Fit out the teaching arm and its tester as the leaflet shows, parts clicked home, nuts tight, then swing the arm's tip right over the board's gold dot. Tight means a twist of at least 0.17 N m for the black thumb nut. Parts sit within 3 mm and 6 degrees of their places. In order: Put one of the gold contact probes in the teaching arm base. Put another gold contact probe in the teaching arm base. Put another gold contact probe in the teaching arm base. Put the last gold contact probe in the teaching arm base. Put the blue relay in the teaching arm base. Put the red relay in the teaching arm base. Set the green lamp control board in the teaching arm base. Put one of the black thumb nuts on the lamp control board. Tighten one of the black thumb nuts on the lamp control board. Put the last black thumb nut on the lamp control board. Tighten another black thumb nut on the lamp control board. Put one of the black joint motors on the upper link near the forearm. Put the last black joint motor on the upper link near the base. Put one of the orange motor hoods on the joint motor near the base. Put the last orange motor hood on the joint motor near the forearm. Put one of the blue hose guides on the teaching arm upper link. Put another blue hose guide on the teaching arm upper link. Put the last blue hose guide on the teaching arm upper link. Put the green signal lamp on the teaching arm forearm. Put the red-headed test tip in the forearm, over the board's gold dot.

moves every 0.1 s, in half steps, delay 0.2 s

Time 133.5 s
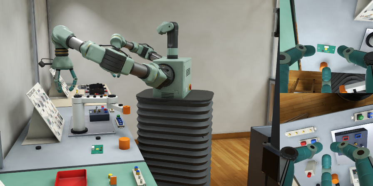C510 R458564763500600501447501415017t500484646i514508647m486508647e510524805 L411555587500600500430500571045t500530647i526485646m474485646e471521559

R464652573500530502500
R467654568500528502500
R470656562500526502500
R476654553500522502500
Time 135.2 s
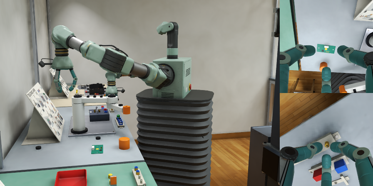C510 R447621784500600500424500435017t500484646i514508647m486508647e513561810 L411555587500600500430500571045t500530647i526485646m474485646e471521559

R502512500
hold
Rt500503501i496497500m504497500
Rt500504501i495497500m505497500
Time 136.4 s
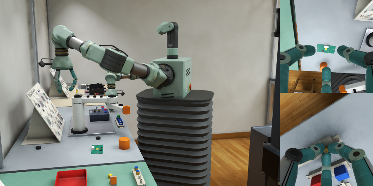C510 R446625783499600500424500435006t500488647i509505647m491505647e513564809 L411555587500600500430500571045t500530647i526485646m474485646e471521559

hold
hold
R502490500
R502480500
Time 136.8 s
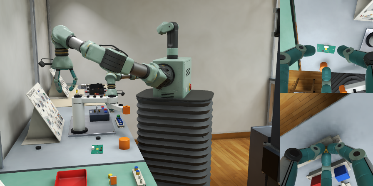C510 R447625783500600500424500435005t500489647i509505646m491505647e513564809 L411555587500600500430500571045t500530647i526485646m474485646e471521559

R502464502
R502452498500498500500
R497444484500480500500
R491442461500456500500
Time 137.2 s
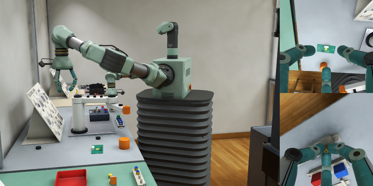C510 R447622783500600500424500435005t500489647i509505646m491505647e513562809 L411555587500600500430500571045t500530647i526485646m474485646e471521559

R484444428500420500500
R477448400500390498500
R472452381500366500500
R470458373500356500500
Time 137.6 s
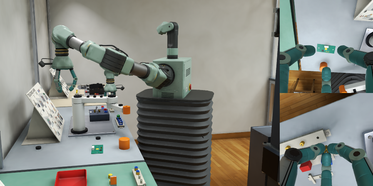C510 R445614777500600500443500418005t500489647i509505646m491505647e510557808 L411555587500600500430500571045t500530647i526485646m474485646e471521559

R470464371500352500500
R470468369500352500500
R470474369500350500500
R470478369498352500500
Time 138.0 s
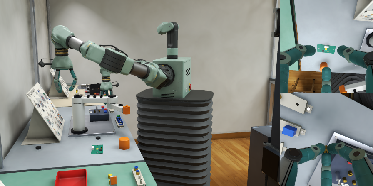C510 R440608757500600500517500401005t500489647i509505646m491505647e498550800 L411555587500600500430500571045t500530647i526485646m474485646e471521559

R472488373498354500500
R474496381498364500500
R478508404498390502500
R487516433498422502500
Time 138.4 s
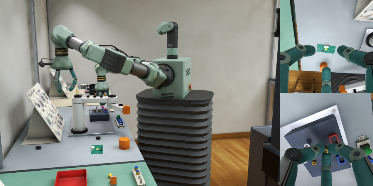C510 R434605736501600500582500443005t500489647i509505646m491505647e486543787 L411555587500600500430500571045t500530647i526485646m474485646e471521559

R494514465498456500500
R499510484
hold
R504500499500498502500
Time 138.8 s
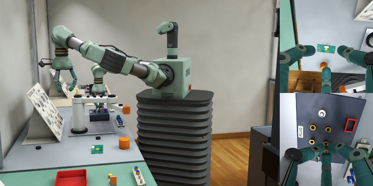C510 R432607726501600500598499482005t500489647i509505646m491505647e480542778 L411555587500600500430500571045t500530647i526485646m474485646e471521559

hold
hold
hold
R502502502t500506497i491495495m509496495
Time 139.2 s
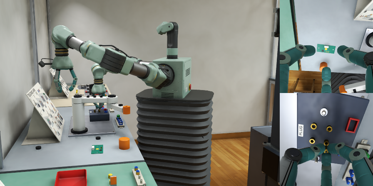C510 R432608725500600500599500484005t500489647i509505646m491505647e479542777 L411555587500600500430500571045t500530647i526485646m474485646e471521559

R502508502500500502500t500510495i487493492m513493492
R502512502i486492492m514493492
R502512502
R502512502
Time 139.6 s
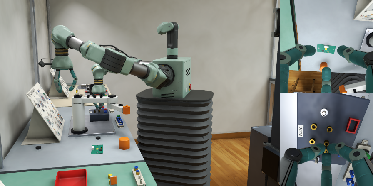C510 R432609725500600500599500484005t500489646i509505646m492505646e479543777 L411555587500600500430500571045t500530647i526485646m474485646e471521559

R502514502
R502518502
R502520502
R502520502
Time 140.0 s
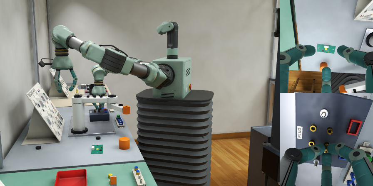C510 R432611725499600500599501484004t500489646i509505646m492505646e479544777 L411555587500600500430500571045t500530647i526485646m474485646e471521559

hold
hold
hold
hold
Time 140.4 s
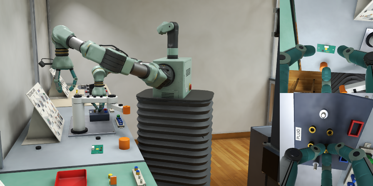C510 R432612725499600500599501484004t500489646i509505646m492505646e479545777 L411555587500600500430500571045t500530647i526485646m474485646e471521559

R502500502
R502492502
hold
Rm512492492
hold
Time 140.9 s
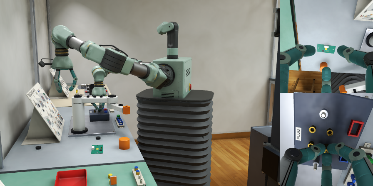C510 R432612725499600500599501484004t500489646i509505646m492505646e479545777 L411555587500600500430500571045t500530647i526485646m474485646e471521559

hold
Rt500505497i493496496m507496496
Rt500501500i499500500m501500500
Rt500499500i501501500m499501500
Rt500497500i502501500m498501500
Rt500496499i503502499m497502499
hold
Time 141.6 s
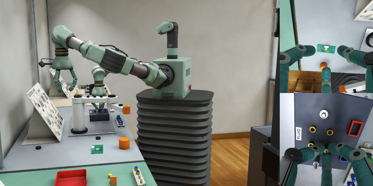C510 R432612725499600500599501484007t500488647i510506647m491506647e479545777 L411555587500600500430500571045t500530647i526485646m474485646e471521559

Ri503501500m497502500
hold
Rm498500500
Rt500500501
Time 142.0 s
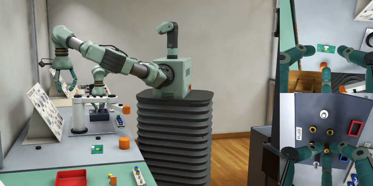C510 R432612725499600500599501484015t500484646i513508646m488508646e479545777 L411555587500600500430500571045t500530647i526485646m474485646e471521559

R504496501
R504490499
R502478502
R502468500
R504458510
R508452525500502500500
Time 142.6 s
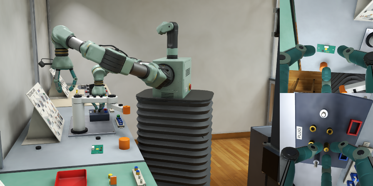C510 R432610725499600500599501484016t500484647i514508647m486508646e479544778 L411555587500600500430500571045t500530647i526485646m474485646e471521559

R514456558500504500500
R521470598500508500500
R528490631500510500500
R532508653500512500500
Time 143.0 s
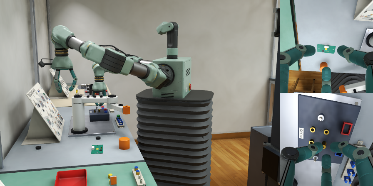C510 R432603730499600500598501483016t500484647i514508647m486508646e481540780 L411555587500600500430500571045t500530647i526485646m474485646e471521559

R533522661500512500500
R534532663500512498500
R534540663500512498500
R533544661500512498500
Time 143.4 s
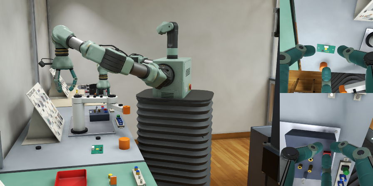C510 R437605753499600500597501477016t500484647i514508647m486508646e492539794 L411555587500600500430500571045t500530647i526485646m474485646e471521559

R533548657500512500500
R531550649500510500500
R528546627502510500500
R522540594
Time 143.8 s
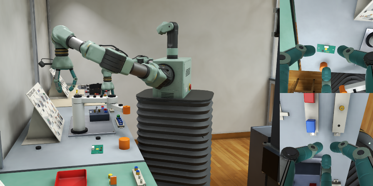C510 R441612778500600499596500470016t500484647i514508647m486508646e504543805 L411555587500600500430500571045t500530647i526485646m474485646e471521559

R516528558
R509516531
hold
hold
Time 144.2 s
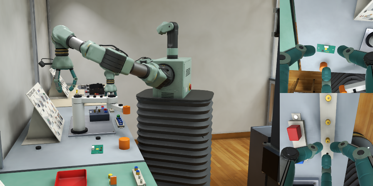C510 R445618793500600500594500467016t500484647i514508647m486508646e512546810 L411555587500600500430500571045t500530647i526485646m474485646e471521559

hold
R502498500
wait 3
R502496498
hold
hold
R502498500
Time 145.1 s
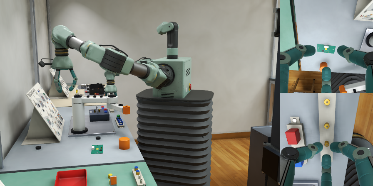C510 R445619793500600500594500467016t500484647i514508647m486508646e512547810 L411555587500600500430500571045t500530647i526485646m474485646e471521559

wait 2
R504510501
R504522499500502500500
R504534499
R504536499
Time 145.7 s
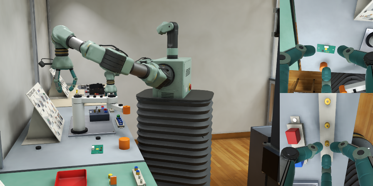C510 R445620793500600500594500467016t500484647i514508647m486508646e512547810 L411555587500600500430500571045t500530647i526485646m474485646e471521559

R502526502
R502514502
hold
Rt500505500i496498500m503498501
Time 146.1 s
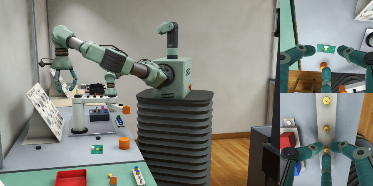C510 R445625793501600500594500466016t500484647i514508647m486508646e512550810 L411555587500600500430500571045t500530647i526485646m474485646e471521559

Rt500505500
Rt500506500i495497500m504498500
Rt500506500i495497500m505497500
Rt500501500i499499500m505497500
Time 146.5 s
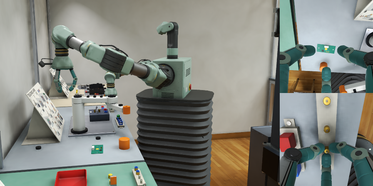C510 R445625793500600500594500466009t500488647i511507647m488507647e512551810 L411555587500600500430500571045t500530647i526485646m474485646e471521559

Rt500503498i496497498m504498498
Rt500506496i492495495m507496495
Rt500507496
hold
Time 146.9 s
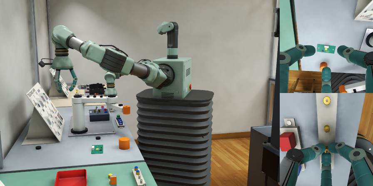C510 R445625793500600500594500466006t500490647i510506647m490506647e511550810 L411555587500600500430500571045t500530647i526485646m474485646e471521559

hold
R504490499
R504480499
R502464500
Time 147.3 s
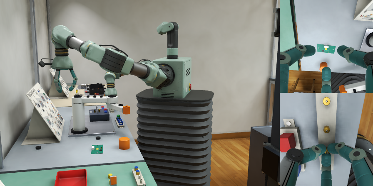C510 R445625793501600500594500466005t500491646i510505647m490506647e511551810 L411555587500600500430500571045t500530647i526485646m474485646e471521559

R502452498
R498450486498494500500
R494454466498486500500
R487454435498472500500
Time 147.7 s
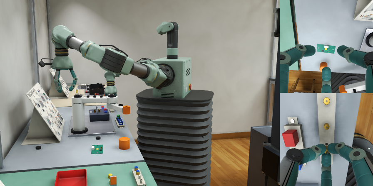C510 R445620793500600500594500466005t500491646i510506647m490506647e512548810 L411555587500600500430500571045t500530647i526485646m474485646e471521559

R480452404500460500500
R473448377500448500500
R468446361500442500500
R467448351500438500500
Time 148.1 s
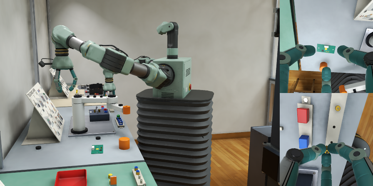C510 R442613783500600500598500481005t500491646i510506647m490506647e509544808 L411555587500600500430500571045t500530647i526485646m474485646e471521559

R466454350500436500500
R468460347500436500500
R468470347498436500500
R470486357498440500500
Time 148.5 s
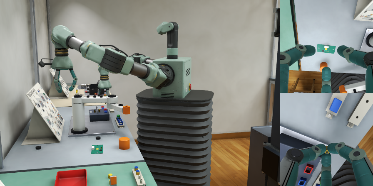C510 R436606760501600500599499514005t500491646i510506647m490506647e497539799 L411555587500600500430500571045t500530647i526485646m474485646e471521559

R475502374498448500500
R483518410498462502500
R491526445498476502500
R498522476
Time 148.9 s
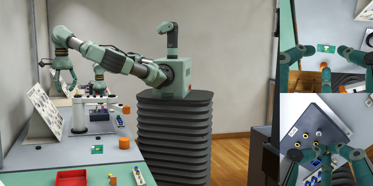C510 R431604738501600500590499544005t500491646i510506647m490506647e485536785 L411555587500600500430500571045t500530647i526485646m474485646e471521559

R501514492
hold
R502500500500500500500
hold
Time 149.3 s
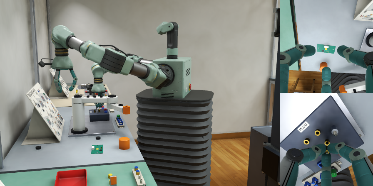C510 R430608733500600500586500551005t500491646i510506647m490506647e482538781 L411555587500600500430500571045t500530647i526485646m474485646e471521559

hold
hold
hold
R503496504
R503496506
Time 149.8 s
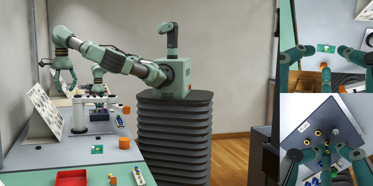C510 R430608733500600500586500551005t500491646i510506647m490506647e482539780 L411555587500600500430500571045t500530647i526485646m474485646e471521559

hold
hold
R504498501
hold
hold
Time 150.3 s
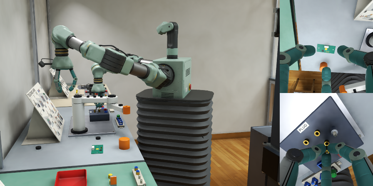C510 R430608733500600500586500551005t500491646i510506647m490506647e482538781 L411555587500600500430500571045t500530647i526485646m474485646e471521559

hold
R500504502502500498500t500508496i488494493m511494494
R500510500t500510495i486492491m513493492
R500514500501500496500m514492492
R500514500i486492491
R502514502
R502516502
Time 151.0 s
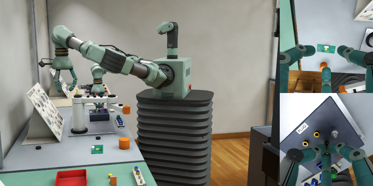C510 R430609733502600500586498551004t500491646i509505646m490505646e481539780 L411555587500600500430500571045t500530647i526485646m474485646e471521559

R504520501
R504522501
R504520501
hold
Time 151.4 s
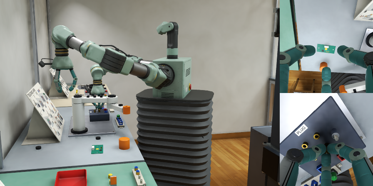C510 R430611733502600500586498551004t500491646i509505646m490505646e481540779 L411555587500600500430500571045t500530647i526485646m474485646e471521559

hold
R504508501500500500500
hold
hold
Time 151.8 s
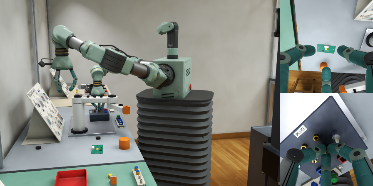C510 R430612733502600501586498551004t500491646i509505646m490505646e481541779 L411555587500600500430500571045t500530647i526485646m474485646e471521559

R504500501
R504494501
R504492501
hold
hold
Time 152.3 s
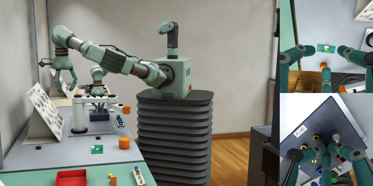C510 R430612733502600501586498551004t500491646i509505646m490505646e481541779 L411555587500600500430500571045t500530647i526485646m474485646e471521559

hold
hold
Rt500508496i490494495m511495494
Rt500503499i496498498m504498498
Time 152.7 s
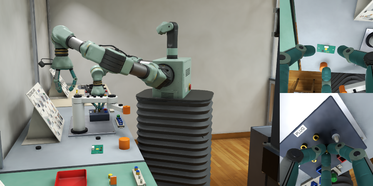C510 R430612733502600501586498551004t500491647i509505646m490505646e481541779 L411555587500600500430500571045t500530647i526485646m474485646e471521559

Rt500499500i501500500m499500500
R502498502t500498500i501501500m498501500
Rt500497499i502501499m497501499
Rt500496499i503502499m497502499
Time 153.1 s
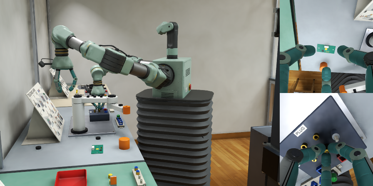C510 R430612733502600501586498551008t500489647i511506647m489506647e481541780 L411555587500600500430500571045t500530647i526485646m474485646e471521559

Rt500495500i504502500m497502500
Ri502502500
hold
hold
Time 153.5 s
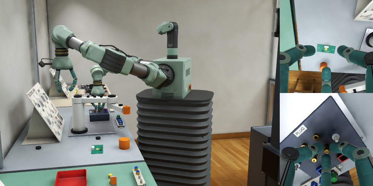C510 R430612733502600501586498551016t500484646i514508646m486508646e481541779 L411555587500600500430500571045t500530647i526485646m474485646e471521559

hold
R504492499i501500501
R504484499
R502472500
R503462504
R505446515500504500500
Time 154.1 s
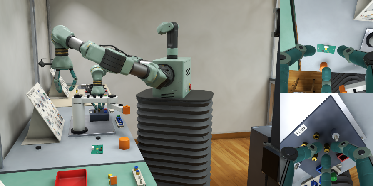C510 R430611733502600501586498551018t500483647i515509647m485508646e481540779 L411555587500600500430500571045t500530647i526485646m474485646e471521559

R508436533500512500500
R514442573500526502500
R523460612500540502500
R531488647500552502500
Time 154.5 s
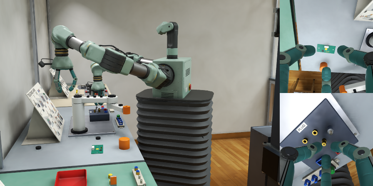C510 R430603736502600501588498548018t500483647i515508647m485508646e482536780 L411555587500600500430500571045t500530647i526485646m474485646e471521559

R534510665500558500500
R535528673500562500500
R535542671500562500500
R535550671502560502500
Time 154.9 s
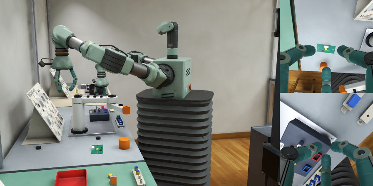C510 R434601758501600500597499523018t500483647i515508647m485508646e492534793 L411555587500600500430500571045t500530647i526485646m474485646e471521559

R536558666502560502500
R535562658502556502500
R533562647500552502500
R526556615500540502500
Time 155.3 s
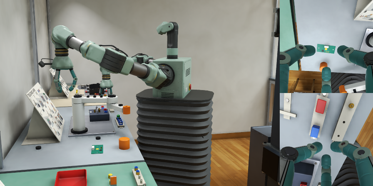C510 R439609784501600500599499490018t500483647i515508647m485508646e504539805 L411555587500600500430500571045t500530647i526485646m474485646e471521559

R518544582500530502500
R512526547
hold
hold
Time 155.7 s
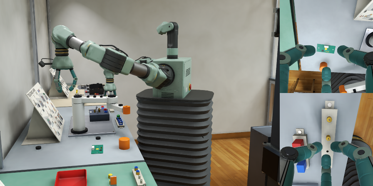C510 R443618801500600500595500469018t500483647i515508647m485508646e512545810 L411555587500600500430500571045t500530647i526485646m474485646e471521559

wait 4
R502498498
hold
hold
hold
